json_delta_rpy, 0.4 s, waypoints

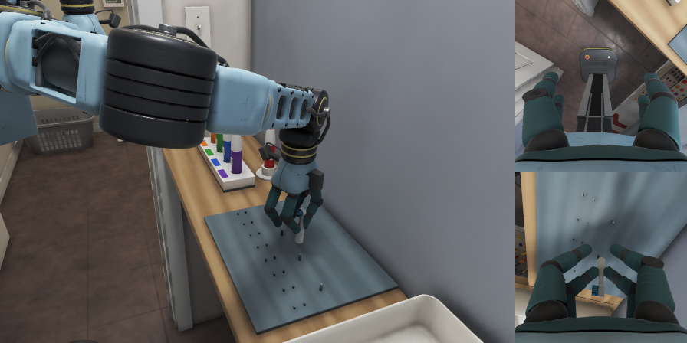R 335 -508 81, 0 1 -100, 97 -24 0, 23, tips 19 -20 131, 19 20 131, -19 10 129, -19 -11 129. L 283 -35 278, 0 0 -100, 0 -100 0, 112, tips 19 66 131, 19 -66 131, -19 -66 131, -19 66 131. Base. Camera -175 -763 494, 73 48 -48, 56 -83 2

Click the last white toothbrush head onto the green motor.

{"right": {"position": {"x": 66.2, "y": 63.2, "z": 76.4}, "rotation": {"roll": 3.1, "pitch": -2.3, "yaw": -0.6}, "index": {"index_x": 0.0, "index_y": 0.1, "index_z": 0.0}, "middle": {"middle_x": 0.0, "middle_y": -17.4, "middle_z": -9.6}, "ring": {"ring_x": 0.0, "ring_y": 18.7, "ring_z": -9.9}}, "left": {"position": {"x": 0.4, "y": 0.3, "z": 0.0}, "rotation": {"roll": -0.1, "pitch": 0.0, "yaw": 0.0}}, "base": {"forward": 0.1, "left": 0.2, "turn_left": 0.0}}
